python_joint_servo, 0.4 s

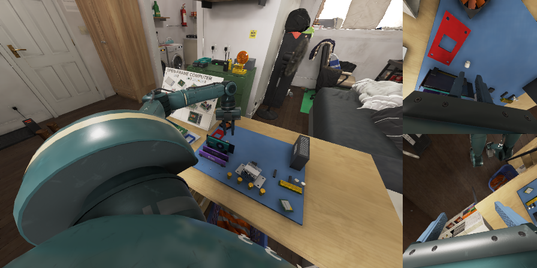R joints 114 67 -81 123 -65 109 -119, 329 -268 295, 1 1 -100, 0 100 1, 110. L joints 60 66 -57 78 94 -92 -128, 466 427 78, -4 -27 -96, 69 -71 17, 26. Torso joints 379. Base. Head 57 40. Camera 76 71 497, 42 64 -64, 84 -54 0
right.servo_j([1.990, 1.167, -1.421, 2.145, -1.127, 1.905, -2.072])
right.gripper.move(0.110)
left.servo_j([1.040, 1.160, -1.001, 1.362, 1.637, -1.606, -2.242])
left.gripper.move(0.026)
torso.move(0.379)
base.move(0.000, 0.000, 0.000)
head.move(0.997, 0.698)

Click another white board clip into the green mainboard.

right.servo_j([1.989, 1.167, -1.421, 2.144, -1.126, 1.905, -2.072])
left.servo_j([1.156, 0.996, -1.091, 1.067, 1.658, -1.821, -2.363])
